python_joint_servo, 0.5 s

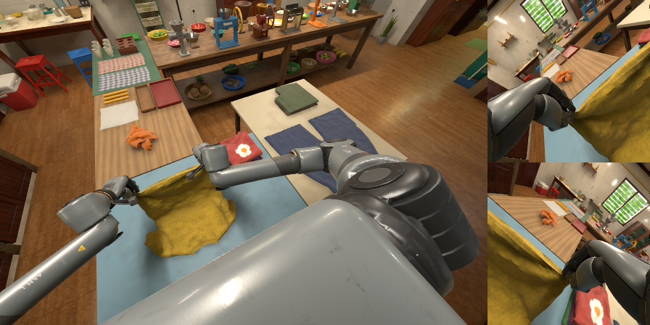R joints 32 45 -67 117 4 -71 76, 518 -55 209, 11 1 -99, 99 11 11, 0, tips 15 51 118, 24 53 123, 6 59 124, -13 52 121. L joints 17 71 -54 123 10 -49 73, 513 221 205, 11 -2 -99, -99 10 -11, 0, tips 16 -43 122, 24 -56 125, 6 -57 125, -13 -50 121. Torso joints 792. Base. Camera 113 -32 774, 49 -25 -83, -46 -89 0
right.servo_j([0.551, 0.783, -1.164, 2.041, 0.062, -1.232, 1.323])
right.gripper.move(0.000)
right.move_thumb(0.015, 0.051, 0.118)
right.move_index(0.024, 0.053, 0.123)
right.move_middle(0.006, 0.059, 0.124)
right.move_ring(-0.013, 0.052, 0.121)
left.servo_j([0.288, 1.241, -0.938, 2.151, 0.172, -0.859, 1.267])
left.gripper.move(0.000)
left.move_thumb(0.016, -0.043, 0.122)
left.move_index(0.024, -0.056, 0.125)
left.move_middle(0.006, -0.057, 0.125)
left.move_ring(-0.013, -0.050, 0.121)
torso.move(0.792)
base.move(0.000, 0.000, 0.000)

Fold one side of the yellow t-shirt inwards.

right.servo_j([0.604, 0.818, -1.099, 2.159, 0.170, -1.343, 1.283])
right.move_thumb(0.021, 0.067, 0.109)
right.move_index(0.023, 0.039, 0.116)
right.move_middle(0.006, 0.049, 0.120)
right.move_ring(-0.013, 0.053, 0.121)
left.servo_j([0.341, 1.349, -0.879, 2.274, 0.320, -0.920, 1.245])
left.move_thumb(0.021, -0.070, 0.108)
left.move_index(0.022, -0.036, 0.116)
left.move_middle(0.006, -0.047, 0.120)
left.move_ring(-0.013, -0.051, 0.121)
torso.move(0.738)
